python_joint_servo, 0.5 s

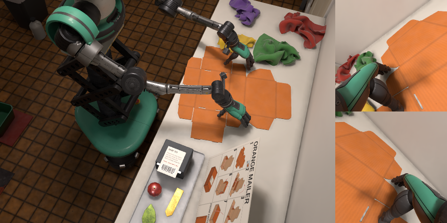R joints 64 6 -35 41 28 -59 8, 707 -119 821, -7 -2 -100, 98 19 -7, 96, tips 15 -12 123, 21 106 124, 4 106 125, -13 107 122, -28 104 102. L joints 49 17 -32 71 15 -75 34, 650 178 826, -7 -1 -100, -98 -18 7, 96, tips 15 12 123, 21 -106 124, 4 -106 125, -13 -107 122, -28 -104 102. Torso joints 255. Base. Camera 712 -935 2073, -19 50 -84, 93 36 0
right.servo_j([1.117, 0.105, -0.618, 0.724, 0.487, -1.031, 0.138])
right.gripper.move(0.096)
right.move_thumb(0.015, -0.012, 0.123)
right.move_index(0.021, 0.106, 0.124)
right.move_middle(0.004, 0.106, 0.125)
right.move_ring(-0.013, 0.107, 0.122)
right.move_little(-0.028, 0.104, 0.102)
left.servo_j([0.859, 0.296, -0.559, 1.246, 0.270, -1.307, 0.597])
left.gripper.move(0.096)
left.move_thumb(0.015, 0.012, 0.123)
left.move_index(0.021, -0.106, 0.124)
left.move_middle(0.004, -0.106, 0.125)
left.move_ring(-0.013, -0.107, 0.122)
left.move_little(-0.028, -0.104, 0.102)
torso.move(0.255)
base.move(0.000, 0.000, 0.000)

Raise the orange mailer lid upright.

right.servo_j([0.953, 0.198, -0.627, 1.042, 0.424, -1.136, 0.282])
left.servo_j([0.816, 0.290, -0.599, 1.296, 0.241, -1.306, 0.653])
